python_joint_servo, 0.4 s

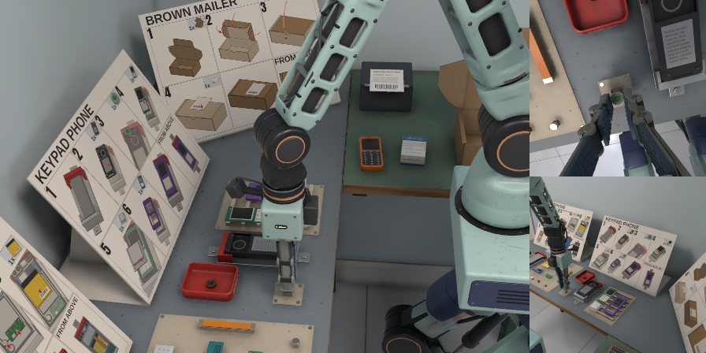R joints -1 20 19 130 -13 32 29, 372 114 47, 0 0 -100, 2 -100 0, 17. Torso joints 303. Camera 242 895 870, 16 -78 -61, -99 -16 -5
arm.servo_j([-0.019, 0.348, 0.340, 2.260, -0.221, 0.565, 0.503])
arm.gripper.move(0.017)
torso.move(0.303)

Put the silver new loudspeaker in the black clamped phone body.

arm.servo_j([0.100, 0.369, 0.327, 2.130, -0.192, 0.675, 0.333])
arm.gripper.move(0.010)
